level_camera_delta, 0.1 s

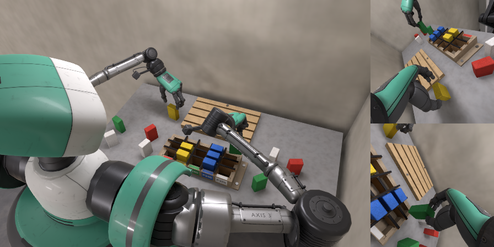R 116 717 583, 39 92 -8, 19 0 98, 20, tips 15 28 124, 23 64 125, 6 64 125, -10 42 56, -22 42 51. L -124 789 856, -1 100 -1, -81 -1 59, 57, tips 15 -10 125, 24 -83 126, 6 -83 126, -10 -41 66, -21 -39 60. Base. Camera 882, -6 73 68, 100 8 0

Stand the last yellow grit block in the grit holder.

R434500497500513500485t501512497i499495498m500495498r499500499l501500501 L500501500500500500499t500500500i500501500m500500500r500500500l500500500 B500500500
